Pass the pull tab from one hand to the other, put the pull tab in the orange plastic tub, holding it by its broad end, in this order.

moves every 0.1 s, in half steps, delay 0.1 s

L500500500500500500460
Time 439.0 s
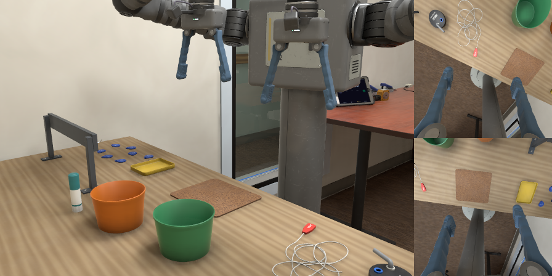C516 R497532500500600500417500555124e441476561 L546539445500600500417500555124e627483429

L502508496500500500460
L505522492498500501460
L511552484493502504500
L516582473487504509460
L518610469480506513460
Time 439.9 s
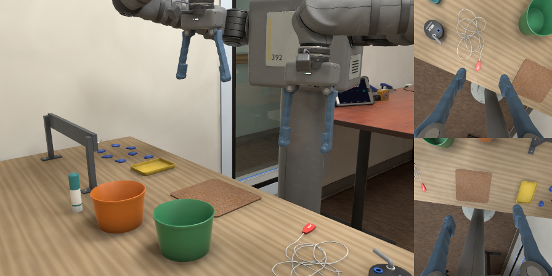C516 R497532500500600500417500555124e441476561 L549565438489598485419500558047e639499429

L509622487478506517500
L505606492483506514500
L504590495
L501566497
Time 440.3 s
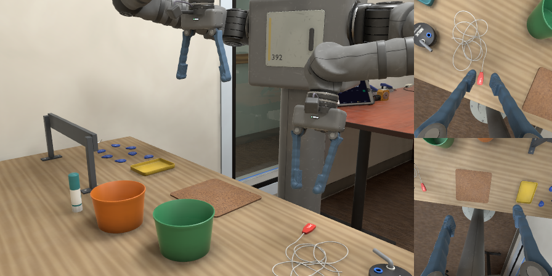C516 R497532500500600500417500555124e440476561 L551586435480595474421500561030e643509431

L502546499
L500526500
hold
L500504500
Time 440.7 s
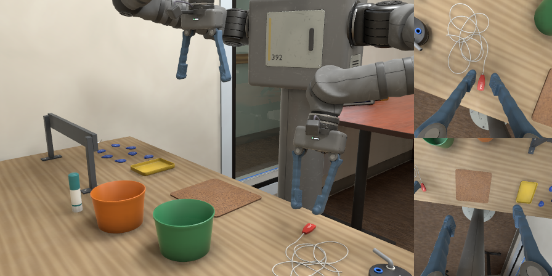C516 R497532500500600500417500555124e441476561 L551593435479594473421500561030e643513431

hold
hold
L500508500
L501520502
L499538503
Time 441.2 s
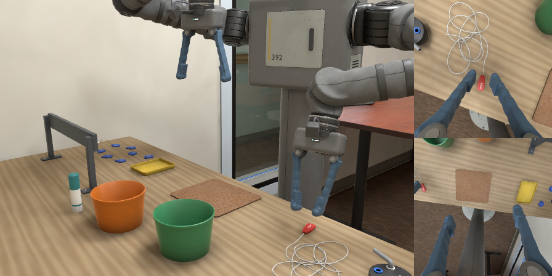C516 R497532500500600500417500555124e441476561 L551594435479594473421500561030e642513431

L499550503
L499552503
L501548502
L500534500
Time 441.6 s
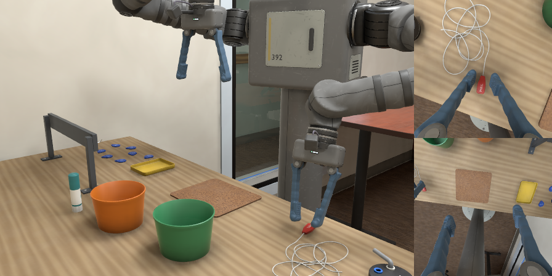C516 R497532500500600500417500555124e441476561 L551602435479594473421500561030e641518432

L500522500
L500512500
hold
hold
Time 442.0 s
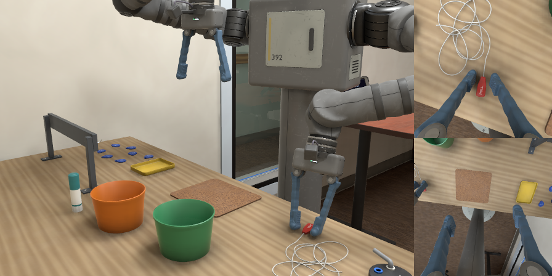C516 R497532500500600500417500555124e441476561 L551605436479594473421500562030e641519432

L500508500500500500490
L500508500500500500490
L500508500500500500490
hold
L502508499500498500479
hold
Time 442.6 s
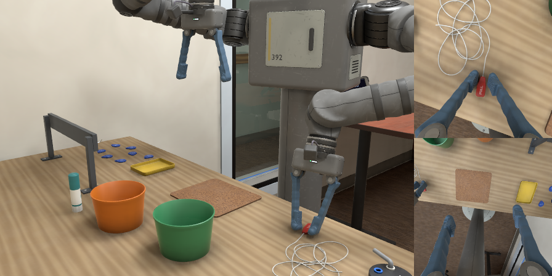C516 R497532500500600500417500555124e441476561 L551606436479594473421500561021e641519432

hold
L502506499500500500500
hold
hold
L502506499
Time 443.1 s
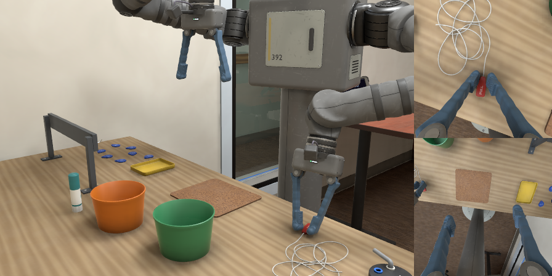C516 R497532500500600500417500555124e441476561 L551606436479594473421500561015e641519432

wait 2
R496508491500500500460 L499494498
R493516481499502498460 L497482499502498499500
R485532462494508494460 L487464501510488494500
R481544445490516488500 L477452505523474488500e455482489
R478556433482526483460 L462448510536460482500
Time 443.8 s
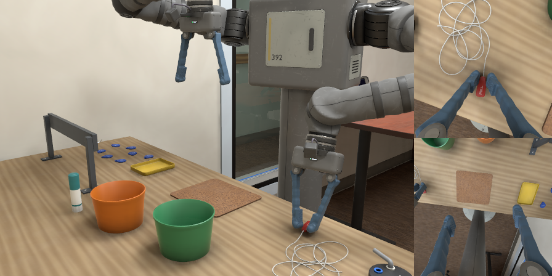C516 R495535496502600498418502557108e440480560 L550602436482595475419500558015e638517431

R477562427478532481460 L451454517546452480500
R478564426473536480460 L436456519553448483500
R480566425470538479460 L422460524557446485500
R484566427468540480466 L406462525558444491500
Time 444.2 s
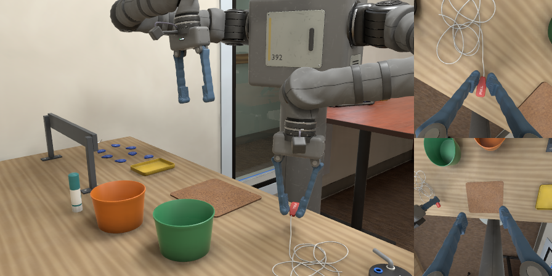C516 R492546483512598485431519570044e437493562 L541594438496600499405497532015e623516429

R485566429466540481500 L394466528559444495500
R487566432465540482500 L381470529558444501500
R490564433464540485500 L369474529556446506500
R493564438465538487500 L360478530553448509500
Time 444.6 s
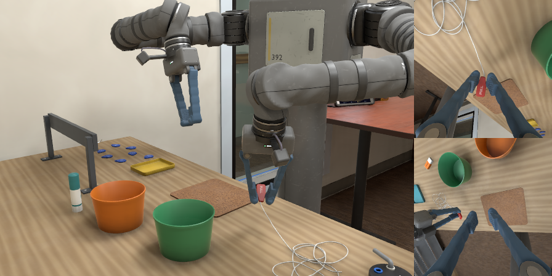C516 R489557471516592464452539579024e436508566 L522589443495594533400495498015e606520432

R497562440467532490500 L359484529546452513500e416554535
R501560450477522494500 L373488525534464512500e421542536
R503552457 L396494519520476509500e429528534
R505538471 L425496513509488506500
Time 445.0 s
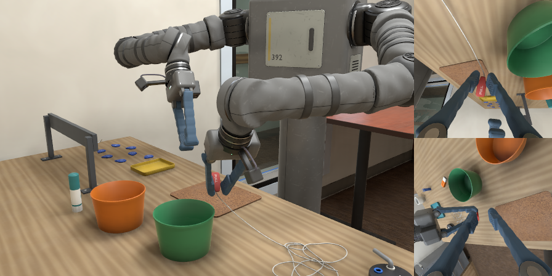C516 R488568461513584448469554578024e438519567 L499585448479582553404494471015e591527438

R503526482 L450500508502494503500
R503514491 L473500503
hold
hold
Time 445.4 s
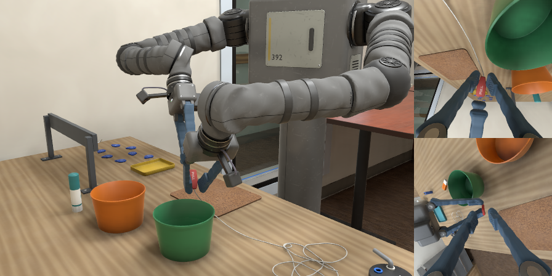C516 R489573458513583446469555578024e439522565 L491585450475580555406493468015e586527440

R500500500
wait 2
R499506498
R500512493498500501500
R501522487
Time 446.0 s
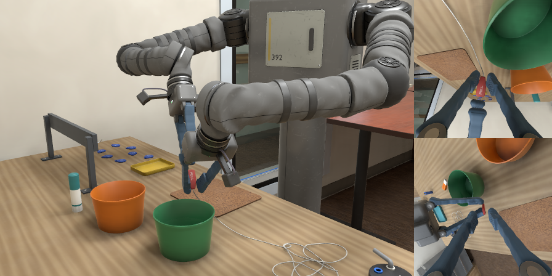C516 R489573458513583446469555578024e439522565 L491585449475580554406493467015e586527440

R504528483497500502500
R503530482
R503528482
R503520486
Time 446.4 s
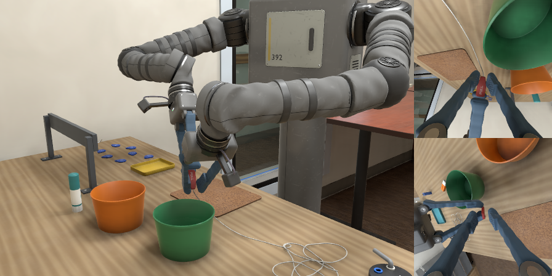C516 R490578455512583445469556577024e441525563 L491585449475580554406493468015e586527440

R502514492
hold
hold
hold
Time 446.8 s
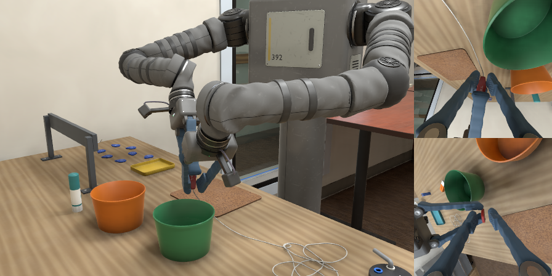C516 R490580454512583445469556577024e441526563 L491585449475580554406493468015e586527440

R500500500500500500476
hold
hold
hold
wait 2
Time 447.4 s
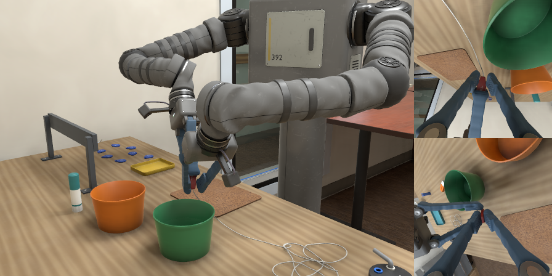C516 R490580454512583445469556577005e441526563 L491585449475580554406493467015e586527440

hold
hold
L500500500500500500523
hold
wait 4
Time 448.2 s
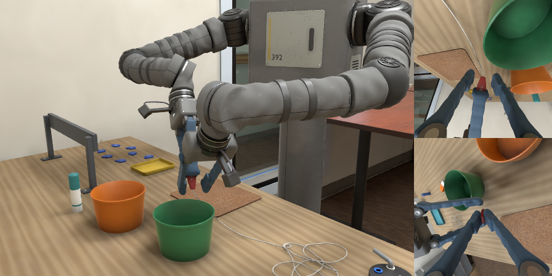C516 R490580454512583445469556577005e441526563 L491585449475580554406493467038e586527440

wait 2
R498498501 L502496496
R495492503 L503488491
R482484505506504501500 L510474479
R462478503516512502500 L515460464
R436474501525518503500 L522450445
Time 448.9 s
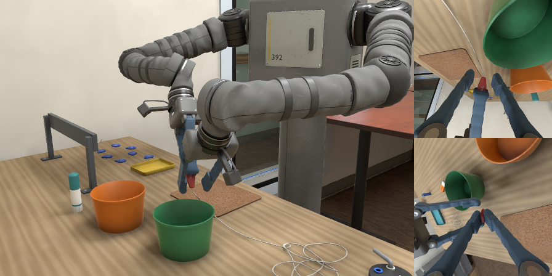C516 R488578454511583446470555578005e441523562 L492582447475580554406493467038e587525439

R415472497531524504500 L528444429
R399472494535526503500 L530448424
R389474490538526504500 L527456428
R384478486540526503500e518444439 L523470443
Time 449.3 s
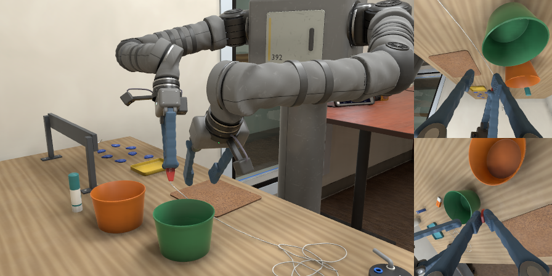C516 R473574454503592461481539590005e441513556 L497573436475580554406493467038e588517437

R386482485539528501500 L516482459
R396490486538528500500 L508490476
R414498489535526499500 L504496488
R438506492528520499500
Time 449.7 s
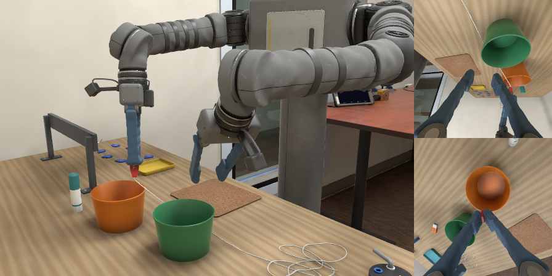C516 R454571451500599483496517599005e446505543 L499570429475580555406493467038e586514436

R462512496517512501500
R479512497
R492508498503502501500
hold
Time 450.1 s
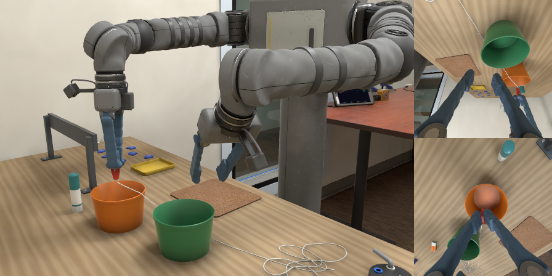C516 R447573451499600494503506600005e450504538 L499570428475580554406493468038e587514436

hold
R500500500
hold
R500506500
R503518501
R504540502
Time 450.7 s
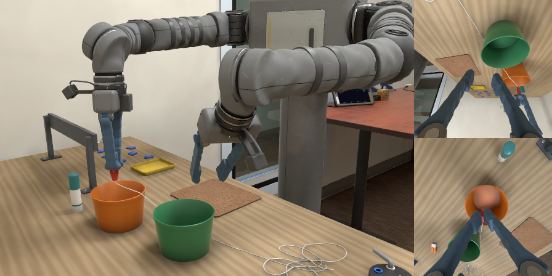C516 R447574450499600494503506600005e450505538 L499570428475580554406493468038e587514436

R504564502
R503582501
R502590499
R500584500498500501500
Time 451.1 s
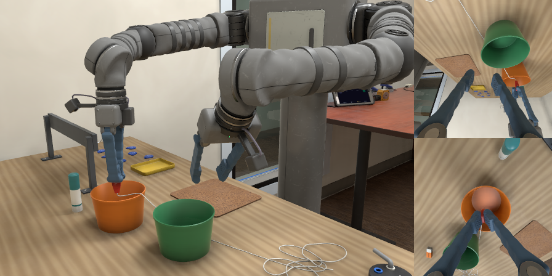C516 R448585451500600494503506600005e451511537 L499570428475580554406493468038e587514436

R500570500
R500554500
R500536500
R500522500
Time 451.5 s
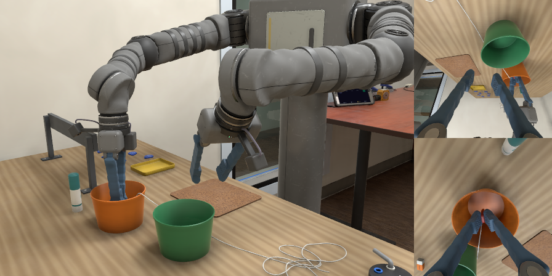C516 R448596451499600494503506600005e453517537 L499570428475580554406493468038e587514436

hold
hold
hold
hold
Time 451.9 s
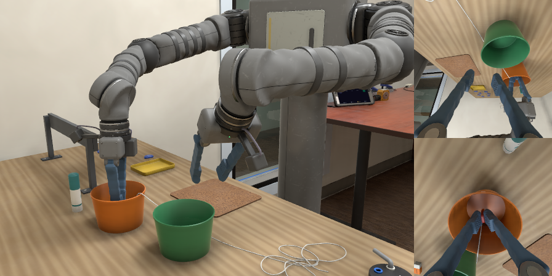C516 R448598451499600493503507600005e453518537 L499570428475580554406493468038e587514436

hold
R500502500500500500514
hold
hold
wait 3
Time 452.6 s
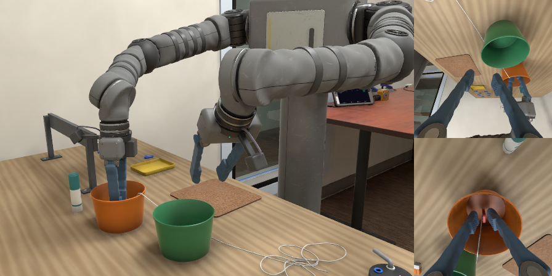C516 R448598451499600493503507600020e453518537 L499570428475580554406493468038e587514436

R500498500
R500490500
R500480500
R500462500
